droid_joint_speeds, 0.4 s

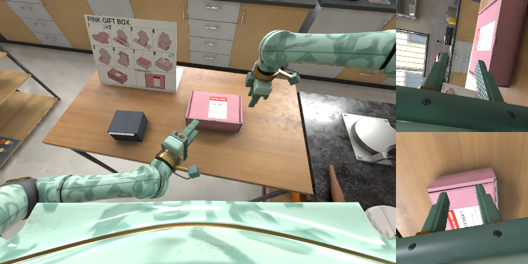R joints 95 38 -108 94 108 -83 -1, 512 -202 960, 10 -1 -100, -99 12 -10, 40. L joints 28 37 -83 126 112 62 -24, 376 11 971, 84 -53 -14, -12 7 -99, 40. Torso joints 383. Base. Head 0 60. Camera 117 0 1402, 50 0 -87, 0 -100 0

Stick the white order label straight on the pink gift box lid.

done
